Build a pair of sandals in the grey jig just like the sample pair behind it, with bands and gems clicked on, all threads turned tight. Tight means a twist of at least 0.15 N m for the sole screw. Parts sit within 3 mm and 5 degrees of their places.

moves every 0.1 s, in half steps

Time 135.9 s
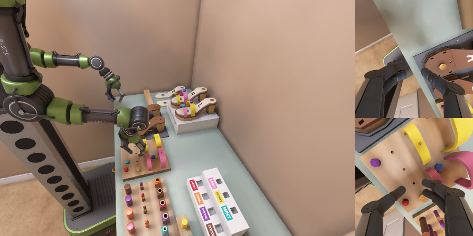C540 R458661378511599501596490475033t500475645i512524647m488525646e387579363 L412648470500600500597500477028t500523645i512478646m488478646e314571450

R517496430503610517500
R513500441503600515500
R511504451504586513500
R511510465502564509500
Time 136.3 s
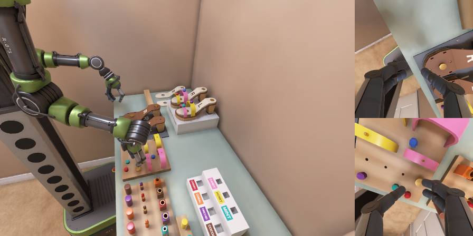C540 R460661367502600500568498427033t500475645i512524647m488525646e390580368 L412648470500600500597500477028t500523645i512478646m488478646e314571450

R510518478501542504500
R507518487500522502500
hold
hold
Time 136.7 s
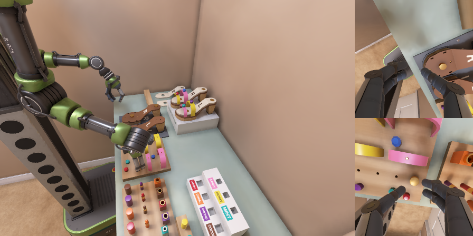C540 R462663364500600500553500415033t500475645i512524647m488525646e392580369 L412648470500600500597500477028t500523645i512478646m488478646e314571450

R500504500
hold
hold
R500514500
R500526502500500498500
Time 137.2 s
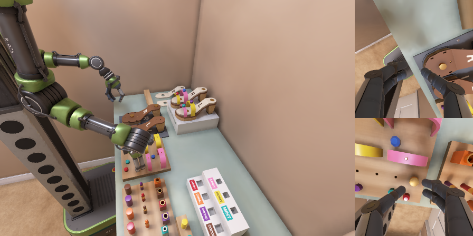C540 R462664364500600500553500415033t500475645i512524647m488525646e392580369 L412648470500600500597500477028t500523645i512478646m488478646e314571450

R500540502
R500546500
R500542500
R500534500
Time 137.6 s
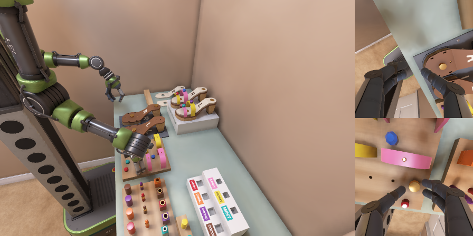C540 R462670364501600500553500415033t500475645i512524647m488525646e394581369 L412648470500600500597500477028t500523645i512478646m488478646e314571450

hold
hold
hold
Rt500503500i500496500m500496500
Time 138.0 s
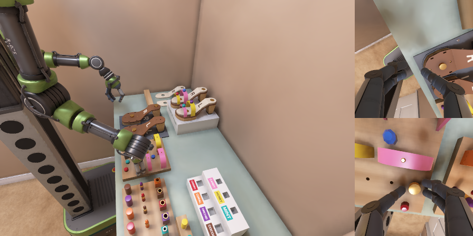C540 R462672365501600500553500415032t500475645i512524647m488525646e395581369 L412648470500600500597500477028t500523645i512478646m488478646e314571450

Rt500511500i500488500m500488500
Ri500488500
Rt500505500i500499500m500496500
Rt500503499i500497499m500498499
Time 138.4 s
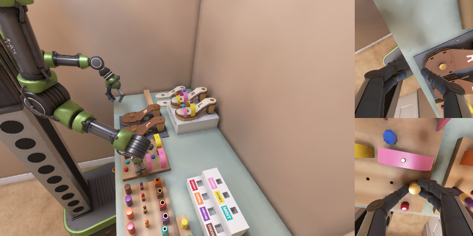C540 R462672365501600500553500415018t500482646i512517647m488517647e395581369 L412648470500600500597500477028t500523645i512478646m488478646e314571450

Rt500509496i500493497m500494497
Rt500511495i500490496m500491496
Rt500508497i500492497m500493498
Rt500509497i500491497m500492498
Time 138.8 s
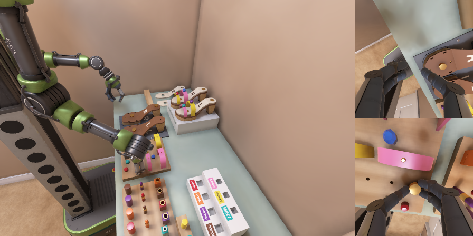C540 R462672365501600500553500415016t500484644i512516646m488516646e395581369 L412648470500600500597500477028t500523645i512478646m488478646e314571450

hold
Rm500492497
hold
hold
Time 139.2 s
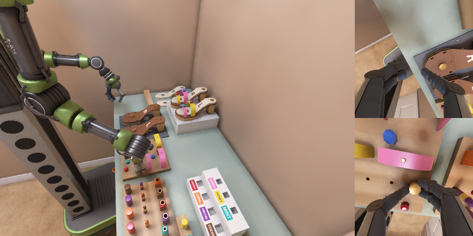C540 R462672365501600500553500415015t500483645i512516646m488516646e395581369 L412648470500600500597500477028t500523645i512478646m488478646e314571450

R500488500
R500472500
R500454500
R500440502
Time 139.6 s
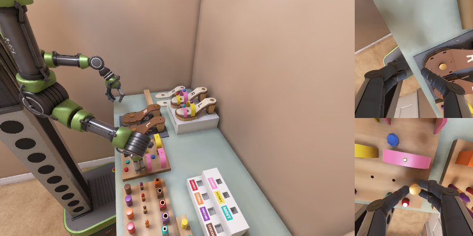C540 R462667365501600500553500415015t500483645i512516646m488516646e393581369 L412648470500600500597500477028t500523645i512478646m488478646e314571450

R502426509
R507414518498500498500
R517410540499498496500
R527410562499496496500t500511496i500490497m500491497
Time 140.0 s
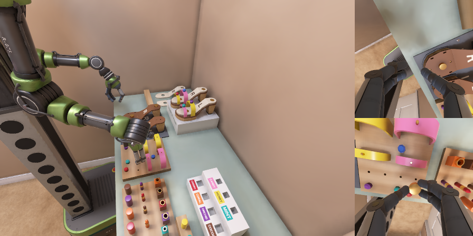C540 R463653368502600499553498416015t500483645i512516646m488516646e389580369 L412648470500600500597500477028t500523645i512478646m488478646e314571450

R526426588498492498500t500512495i500489496m500490496
R523444606500488502500t500513495i500488496m500489496
R523468618499486504500
R525486625502486502500
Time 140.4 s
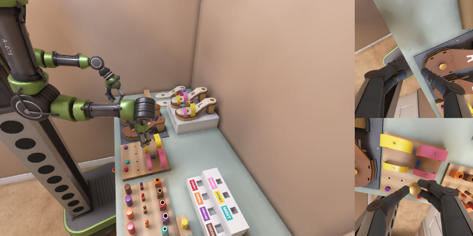C540 R467644385502600498559497419015t500484644i512516646m488516646e390580364 L412648470500600500597500477028t500523645i512478646m488478646e314571450

R532496632500486500500
R535502639500486500500
R540502644500486498500
R540502646500484498500
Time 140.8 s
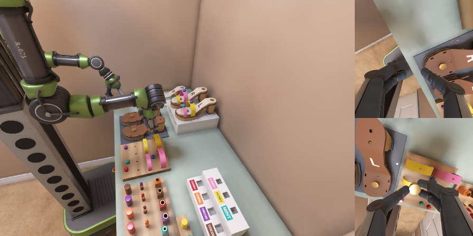C540 R473644406502600497565496424015t500484644i512516647m488516646e402582363 L412648470500600500597500477028t500523645i512478646m488478646e314571450

R540504646500484498500
R540504646500486498500
R537508637500486498500
R534510622500488498500
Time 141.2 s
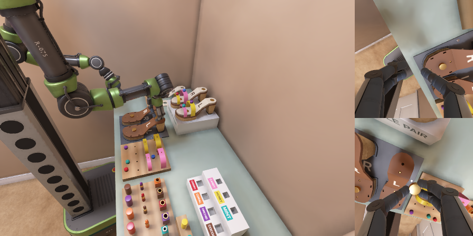C540 R479644429503600497571495430015t500484644i512516647m488516646e416582370 L412648470500600500597500477028t500523645i512478646m488478646e314571450

R526516590
R516518558500494500500
R507516528
hold
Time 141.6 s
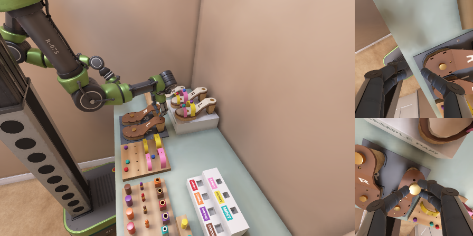C540 R482647439503600496573495432015t500484644i512516647m488516646e425580377 L412648470500600500597500477028t500523645i512478646m488478646e314571450

hold
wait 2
R500504500
R500508500
R502512500502500500500
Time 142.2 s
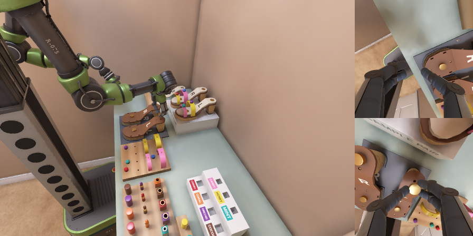C540 R482647439504600497573495432015t500484644i512516647m488516646e425580377 L412648470500600500597500477028t500523645i512478646m488478646e314571450

R502516498
R502516498
R500516498
R500516500
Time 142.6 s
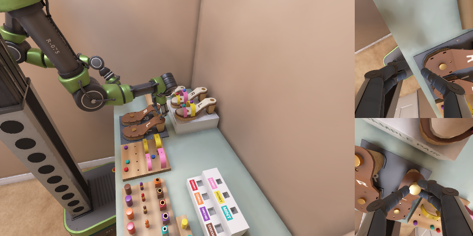C540 R483650439503600497573496432015t500484644i512516647m488516646e425580378 L412648470500600500597500477028t500523645i512478646m488478646e314571450

R500518500
R500518500
R500516500
R498516500
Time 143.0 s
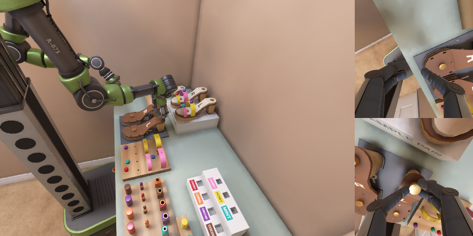C540 R483652439503600497573496432015t500484644i512516647m488516646e426580378 L412648470500600500597500477028t500523645i512478646m488478646e314571450

R500516500
R500516500
hold
hold
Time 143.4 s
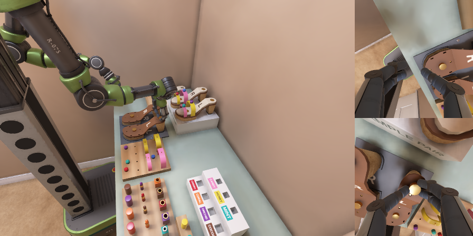C540 R483654439503600497573496432015t500484644i512515646m488516646e426579378 L412648470500600500597500477028t500523645i512478646m488478646e314571450

hold
Rt500511496i500490496m500490496
Rt500505498i500495498m500495498
Rt500499500i500501500m500501500
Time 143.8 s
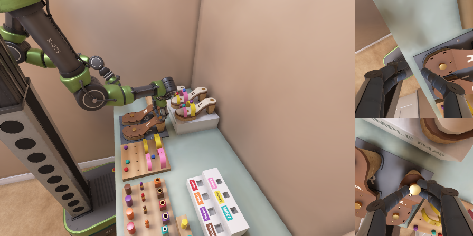C540 R483654439503600498573496432015t500484644i512515646m488516646e426579378 L412648470500600500597500477028t500523645i512478646m488478646e314571450

Rt500498500i500502500m500502500
Rt500497500i500503500m500503500
Rt500496500i500503500m500503500
hold
